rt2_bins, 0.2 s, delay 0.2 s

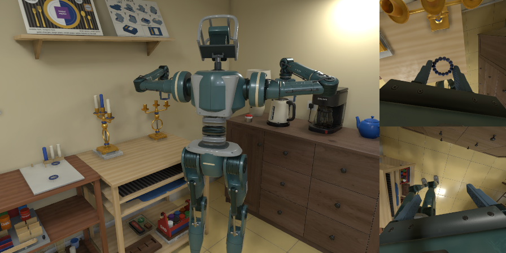R 299 -335 409, 0 0 -100, 0 -100 0, 110. L 412 511 356, 0 -1 -100, 59 -81 1, 50. Base. Camera -1312 -355 696, 89 35 -28, 36 -93 -2

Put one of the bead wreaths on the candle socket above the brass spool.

0 128 128 128 128 128 128 0 144 158 127 130 126 128 163 128 128 128
